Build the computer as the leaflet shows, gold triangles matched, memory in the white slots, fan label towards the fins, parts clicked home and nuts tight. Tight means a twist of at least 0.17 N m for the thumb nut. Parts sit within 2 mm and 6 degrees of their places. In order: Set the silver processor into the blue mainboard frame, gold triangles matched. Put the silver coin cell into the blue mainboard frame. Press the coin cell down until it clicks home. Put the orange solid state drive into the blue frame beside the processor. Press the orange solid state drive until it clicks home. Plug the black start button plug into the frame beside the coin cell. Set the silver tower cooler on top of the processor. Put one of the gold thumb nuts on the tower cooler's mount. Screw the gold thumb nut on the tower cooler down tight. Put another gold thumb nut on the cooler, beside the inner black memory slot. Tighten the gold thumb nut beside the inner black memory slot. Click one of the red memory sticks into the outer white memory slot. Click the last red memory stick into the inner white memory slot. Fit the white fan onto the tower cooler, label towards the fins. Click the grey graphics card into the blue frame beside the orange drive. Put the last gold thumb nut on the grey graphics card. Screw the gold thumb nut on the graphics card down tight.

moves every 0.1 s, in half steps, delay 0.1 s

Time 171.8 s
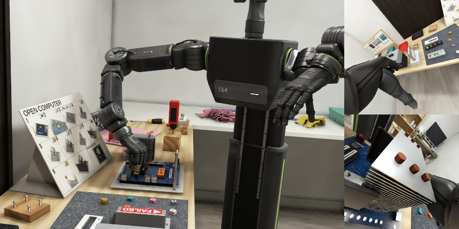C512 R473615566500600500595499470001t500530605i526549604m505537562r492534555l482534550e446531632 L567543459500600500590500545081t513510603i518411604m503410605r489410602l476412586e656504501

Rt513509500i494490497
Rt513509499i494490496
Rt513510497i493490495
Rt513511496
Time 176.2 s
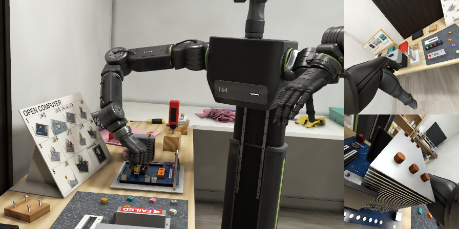C512 R473615566500600500595499470003t504528605i522550605m505537562r492534555l482534550e445531632 L567543459500600500590500545081t513510603i518411604m503410605r489410602l476412586e656504501

Rt513514495i495488495
Ri496487495
Rt511516494
Rt505499500i496502500
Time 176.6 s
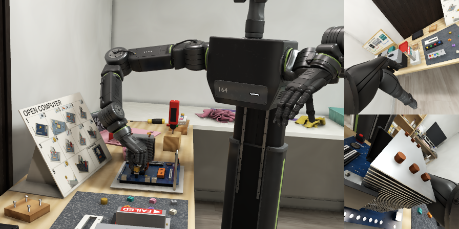C512 R473615566500600500595499470007t510525605i516553605m505537562r492534555l482534550e445531632 L567543459500600500590500545081t513510603i518411604m503410605r489410602l476412586e656504501

Rt503497500i497504500
Rt502495500i498506500
Rt499497500i501504500
Rt493499500i506502500
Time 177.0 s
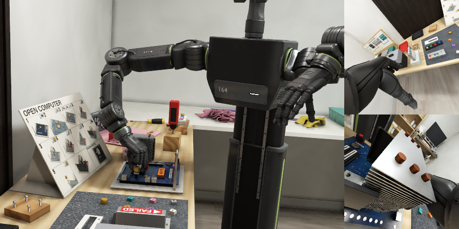C512 R473615567500600500595499470013t513521605i513558605m505537562r492534555l482534550e446531632 L567543460500600500590500545081t513510603i518411604m503410605r489410602l476412586e656504501

Rt487503500i511497500
Rt486507499i513494500
Rt491508499i509492500
Rt501511500i501490499
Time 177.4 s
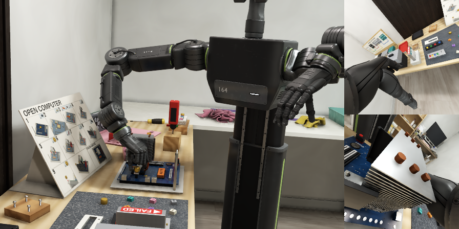C512 R473615566500600500595499470009t500524605i525555606m505537562r492534555l482534550e446531632 L567543459500600500590500545081t513510603i518411604m503410605r489410602l476412586e656504501

Rt510514499i494486496
Rt513515498i491485494
Rt514509499i494490496
Ri494490496
